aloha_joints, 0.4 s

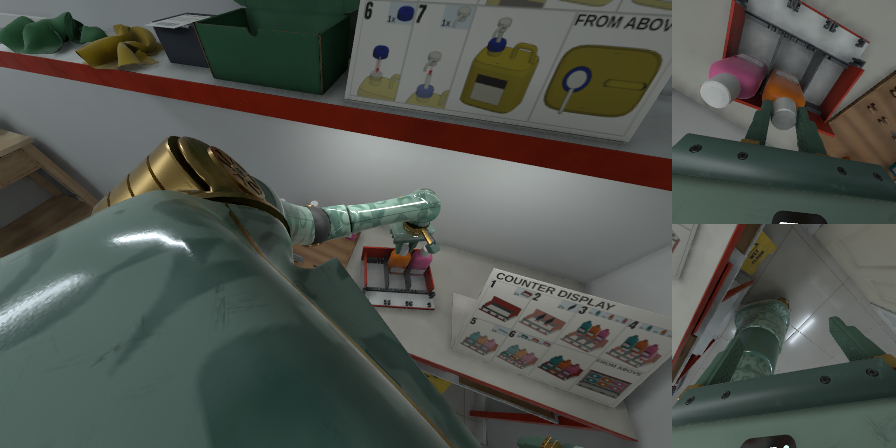R joints 17 43 -44 110 78 -110 81, 326 -249 187, 0 0 -100, 0 -100 0, 110. L joints 27 24 -29 78 69 -113 -59, 451 268 171, 0 0 -100, -90 44 0, 31. Torso joints 618. Base. Head 57 51. Camera 55 63 790, 34 52 -78, 84 -55 0
[0.467, 0.419, -0.508, 1.369, 1.206, -1.968, -1.023, 0.28, 0.292, 0.755, -0.767, 1.927, 1.356, -1.922, 1.415, 1.00, 0.618, 0.000, 0.000, 0.000, 0.993, 0.899]

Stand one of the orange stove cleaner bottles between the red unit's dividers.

[0.466, 0.418, -0.510, 1.363, 1.200, -1.960, -1.028, 0.42, 0.292, 0.756, -0.767, 1.928, 1.356, -1.922, 1.415, 1.00, 0.618, 0.000, 0.000, 0.000, 0.992, 0.898]
